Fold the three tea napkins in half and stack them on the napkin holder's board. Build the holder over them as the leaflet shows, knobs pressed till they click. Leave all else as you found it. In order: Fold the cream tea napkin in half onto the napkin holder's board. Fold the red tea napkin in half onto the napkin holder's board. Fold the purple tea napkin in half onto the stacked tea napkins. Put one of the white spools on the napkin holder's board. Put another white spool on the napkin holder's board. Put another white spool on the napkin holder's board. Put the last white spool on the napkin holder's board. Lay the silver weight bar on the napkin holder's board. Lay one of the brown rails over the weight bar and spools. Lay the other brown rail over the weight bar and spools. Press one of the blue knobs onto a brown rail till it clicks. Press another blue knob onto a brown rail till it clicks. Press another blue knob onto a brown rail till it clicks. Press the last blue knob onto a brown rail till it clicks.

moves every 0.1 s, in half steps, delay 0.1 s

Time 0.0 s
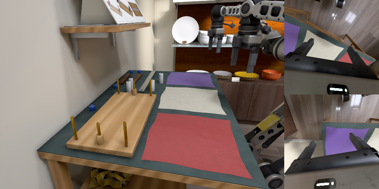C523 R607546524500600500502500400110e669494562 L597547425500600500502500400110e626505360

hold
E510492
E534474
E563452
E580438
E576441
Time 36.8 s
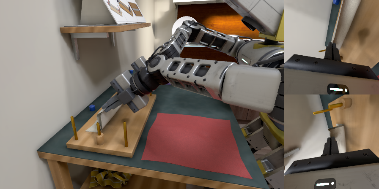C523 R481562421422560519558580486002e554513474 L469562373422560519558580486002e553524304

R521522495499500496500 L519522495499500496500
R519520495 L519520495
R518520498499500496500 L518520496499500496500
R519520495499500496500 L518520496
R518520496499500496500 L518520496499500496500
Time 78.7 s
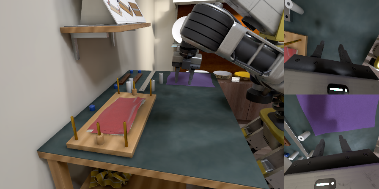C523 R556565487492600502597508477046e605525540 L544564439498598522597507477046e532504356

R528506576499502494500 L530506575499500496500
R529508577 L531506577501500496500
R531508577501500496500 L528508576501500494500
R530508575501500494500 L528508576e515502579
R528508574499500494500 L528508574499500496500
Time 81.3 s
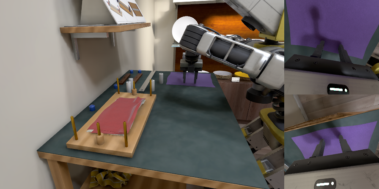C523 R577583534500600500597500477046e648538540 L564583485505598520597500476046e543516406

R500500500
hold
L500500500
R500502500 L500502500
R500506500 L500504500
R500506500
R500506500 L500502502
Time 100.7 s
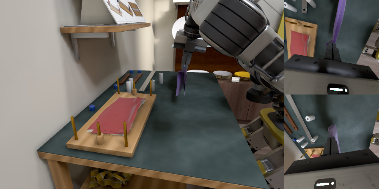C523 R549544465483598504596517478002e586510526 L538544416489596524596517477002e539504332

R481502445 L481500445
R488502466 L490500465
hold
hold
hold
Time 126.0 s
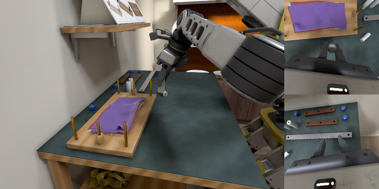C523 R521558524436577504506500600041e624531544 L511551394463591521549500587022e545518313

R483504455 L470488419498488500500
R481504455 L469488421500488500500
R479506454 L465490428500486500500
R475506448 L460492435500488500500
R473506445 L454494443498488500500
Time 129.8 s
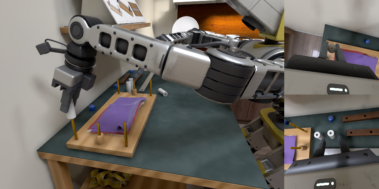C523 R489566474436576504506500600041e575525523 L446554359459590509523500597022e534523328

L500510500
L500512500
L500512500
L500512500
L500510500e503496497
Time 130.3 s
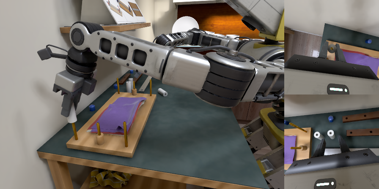C523 R489566474436576504506500600041e575525523 L446557359458590509523500597022e534525327

L500512500
L500510500
L500512500
L500510500
L500510500
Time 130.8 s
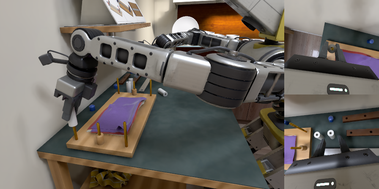C523 R489566474436576504506500600041e575525523 L446560359459591509523500597022e534525326

L500512500
L500512500
L500512500
L500510500
L500512500
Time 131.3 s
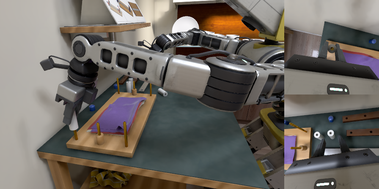C523 R489566474436576504506500600041e575525523 L446563359459591509523500597022e534526326

L500512500
L500512500
L500510500
L500510500
L500512500
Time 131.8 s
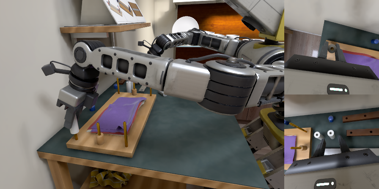C523 R489566474436576504506500600041e575525523 L446566359459591509523500597022e534527325

L500512500
L500510500
L500510500
L500512500
L500512500
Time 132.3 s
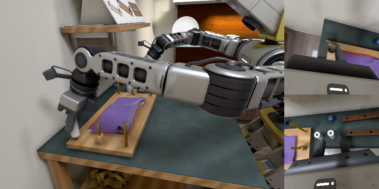C523 R489566474436576504506500600041e575525523 L446569359459591509523500597022e534529325

L500510500
L500510502
L500512502
L500512500
L500508500
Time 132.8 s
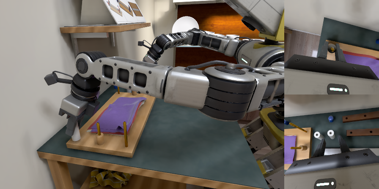C523 R489566474436576504506500600041e575525523 L446573359459591509523500597022e534530324

hold
hold
L500500500
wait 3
L500500500500500500514
hold
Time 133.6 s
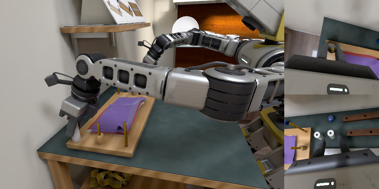C523 R489566474436577504506500600041e575525523 L446573359459591509523500597030e534530324

hold
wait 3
L500498500
R494506499 L508486498
R490512500 L516474496
R488514501 L519466495
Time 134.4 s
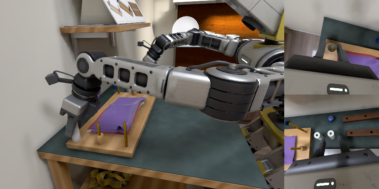C523 R488568474436577504506500600041e574525523 L448570359458590509523500597036e535529323

R488514501 L520464497
R487516499 L526464498
R487516499 L533468498
R487514499 L541470499
R488512501 L548472501
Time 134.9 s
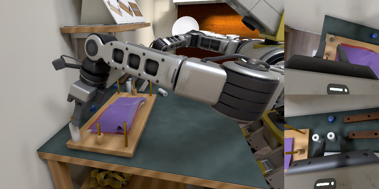C523 R484572474436577504506500600041e572527521 L456561358458590509523501597036e540526317

R490512502 L552474504
R490512500500500500497 L555478507
R490512500 L557484513500502500500
R492510500 L560490519500504500500
R494508501 L563496522500506498500
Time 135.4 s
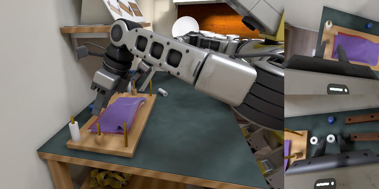C523 R482575474436577504506500600038e571529520 L471556361458590510524501597036e546525310

R494508501 L564498526500506498500
R492510502 L562500528501506498500
R492510500 L564500528501506498500
R494508499 L564502528500506498500
R494506499 L560502527500506500500e516494488
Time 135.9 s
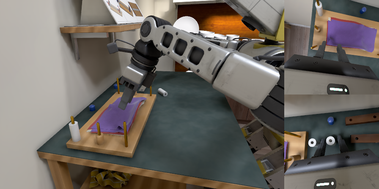C523 R480577474436577504506500600038e570530519 L488555368459591512530501596036e551526305

R496504501 L537500516
hold
hold
hold
R500500500500500500462 L500500502
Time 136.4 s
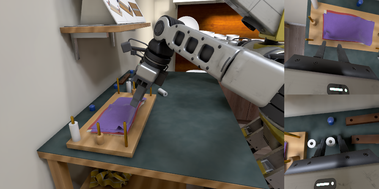C523 R479578474436577504506500600038e569531519 L493555370459590513531500595036e552525304

hold
hold
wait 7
R500500498
hold
R500500498
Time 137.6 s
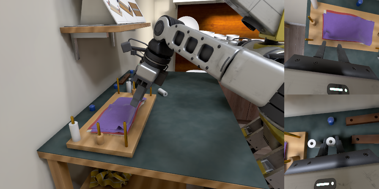C523 R479578474436577504506500600023e569531519 L493555370460591513531500595036e552525304

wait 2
R502488501
R507474503
R511468502
R515470501
R522470497500498500500
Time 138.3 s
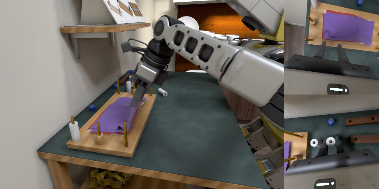C523 R481573474436577504506500600023e571528520 L493555370460591513531500595036e552525304

R533470490500496500500
R541474482500494500500
R546474479500494500500
R550476476500494500500e520480514
R549474474500492500500
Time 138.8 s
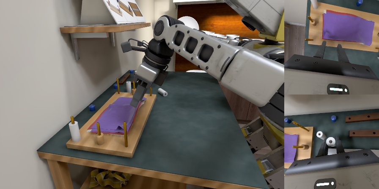C523 R491565470435576501501500600023e576524524 L493555370460591513531500595036e552525304

R546474471500490498500
R541472466500490498500
R534470461500488500500
R528468454500486500500
R525468451500486500500
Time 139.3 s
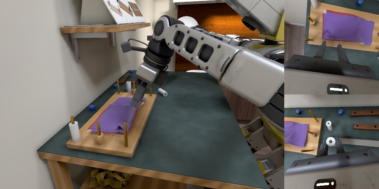C523 R502558461436576495492500600023e577520524 L493555370460591513531500595036e552525304

R523470449500486500500
R519470450500486500500
R513476452500488500500
R503480452
R497486451
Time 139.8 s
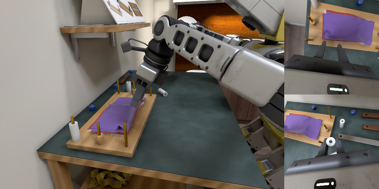C523 R507550448437576487480500598023e573515518 L493555370460591513531500595036e552525304

R491492455
R490496457e478486466
R490500465e483488471
R492506475
R495510487
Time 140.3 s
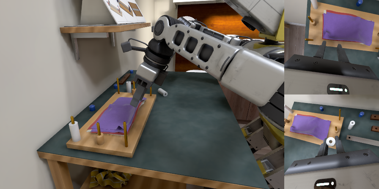C523 R505549437437576487480500598023e567513510 L493555370460591513531500595036e552525304

R499512494
R500508498
hold
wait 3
R500502500
R500506500500498500500
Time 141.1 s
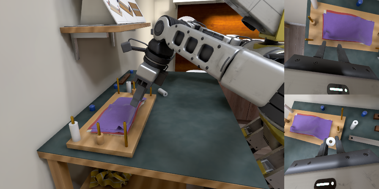C523 R504551436437576487480500598023e567513509 L493555370460591513531500595036e552525304

R500510500
R500512500
R500512498
R500510500
R500510500
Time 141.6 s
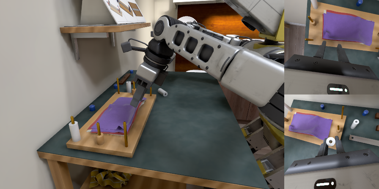C523 R504554436437576487479500598023e566515510 L493555370460591513531500595036e552525304

R500512500
R500512500
R500512500
R500510500
R500510500
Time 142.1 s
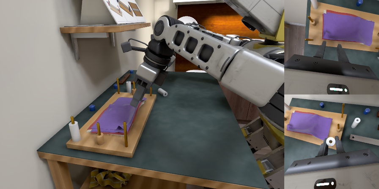C523 R504557436437576487479500598023e566516510 L493555370460591513531500595036e552525304

R500510500
R500512500
R500512500
R500512500
R500512500
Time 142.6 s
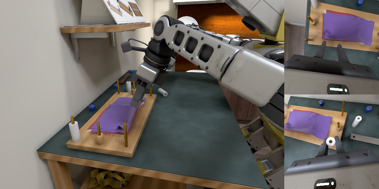C523 R504560436437576487479500598023e565518510 L493555370460591513531500595036e552525304

R500512500
R500512500
R500510500
R500510500
R500510500
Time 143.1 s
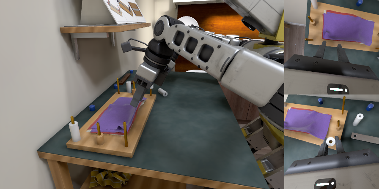C523 R504563436437576487479500598023e565520510 L493555370460591513531500595036e552525304

R500512500
R500512500
R500512500
R500512500
R500512500
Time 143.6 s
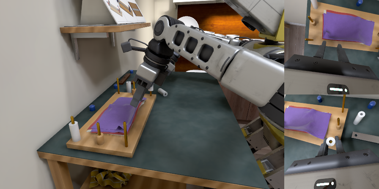C523 R504566436437576487479500598023e565521510 L493555370460591513531500595036e552525304

R500510500
R500510500
R500510500
R500512500
R500512500
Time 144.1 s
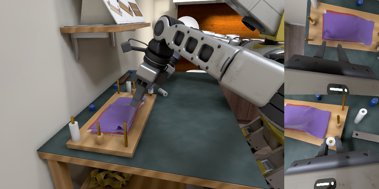C523 R504569436437576487479500598023e564523510 L493555370460591513531500595036e552525304

R500512500
R500510500
R500510500
R500512500
hold
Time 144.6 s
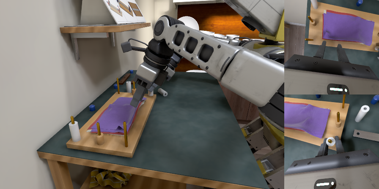C523 R504572436437576487479500598023e564524510 L493555370460591513531500595036e552525304

hold
R500502500500500498513
hold
hold
hold
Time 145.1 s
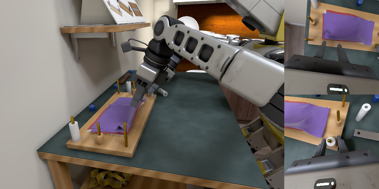C523 R504573436437577487479500598036e564525510 L493555370460591513531500595036e552525304

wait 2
R502500500
R509490502
R519476504
R524470507
R524470507500500500503
R525472511500502500500 L501500504
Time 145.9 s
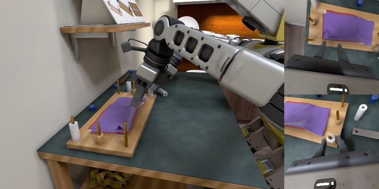C523 R508568437437577487479500598036e566522512 L493555370460591513531500595036e552525304

R526474514500504500500 L503500505
R525478521499514496500 L506498509
R525482529500528492500e508474500 L507498513
R527486535500534490500e507472496 L508496517500498502500
R525490537500536490500 L510496518501498504500
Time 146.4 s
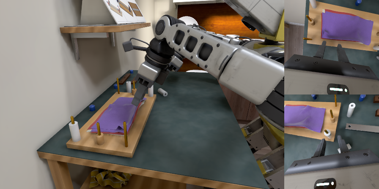C523 R515562442439579495493501600039e569516514 L494555373459590513531500595036e551524305

R526490539498536492500 L511496520
R528490541500534492500 L508496519502500501500
R528490541500534490500 L510496518502498501500
R528488539500536490500 L511496520500498502500
R526490541498536492500 L512496524500498502500
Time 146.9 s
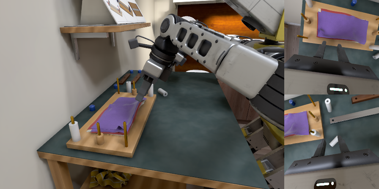C523 R523559453447584513526501597039e572512515 L497554378457589513529500596036e549523307

R527492543498534492500 L512498526501498504500
R527492545498534490500 L514498532
R527494545496534491500 L514496540500498502500
R526498549494536493500 L515496548500496502500
R525500552492534494503 L519496553501494504500
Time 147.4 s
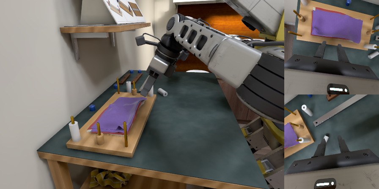C523 R530557464460588525555501583039e576511519 L501553387455588513527500596036e544521313

R525498552490534494500e532502530 L520496557501494504500
R525498552492534492500e534498529 L520496557501494504500
R525500552492536492500 L520496557501494504500
R525500552492536494500e535502527 L520496557501494504500
R525500554492534494500e539502526 L518496559e478474556
